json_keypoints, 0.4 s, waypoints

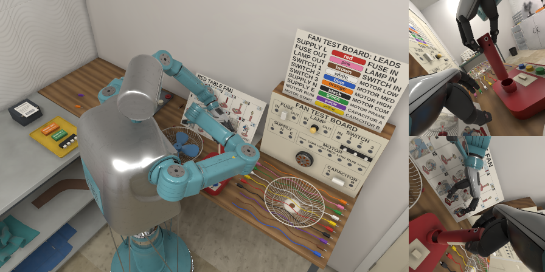R 432 0 212, 13 -40 -91, 95 31 0, 30, tips 15 23 124, 21 68 126, 4 67 125. L 506 84 119, -11 -37 -92, -27 90 -33, 60, tips 15 -9 124, 21 -84 125, 4 -84 125. Base. Camera -235 -810 1281, 41 57 -71, 83 -56 2
{"right": {"points": [416.1, 48.3, 321.2, 408.0, -7.5, 212.4, 455.2, 8.0, 212.3], "thumb": [15.5, 22.7, 124.2], "index": [20.9, 67.8, 125.6], "middle": [3.8, 67.1, 125.2]}, "left": {"points": [519.3, 128.5, 229.5, 494.8, 120.2, 105.8, 516.4, 48.1, 132.0], "thumb": [15.0, -9.3, 124.4], "index": [21.4, -83.9, 125.3], "middle": [4.4, -83.9, 125.3]}, "base": [0.0, 0.0, 0.000]}

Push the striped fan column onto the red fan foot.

{"right": {"points": [416.6, 48.6, 315.7, 414.5, -3.8, 206.4, 447.7, 6.9, 206.2], "thumb": [18.4, 53.8, 113.8], "index": [20.0, 46.6, 118.6], "middle": [4.6, 57.0, 121.3]}, "left": {"points": [519.2, 128.1, 229.5, 494.8, 119.9, 105.7, 516.4, 47.7, 131.9], "thumb": [15.0, -9.1, 124.4], "index": [21.4, -83.7, 125.1], "middle": [4.4, -84.1, 125.4]}, "base": [-0.1, 0.2, 0.000]}
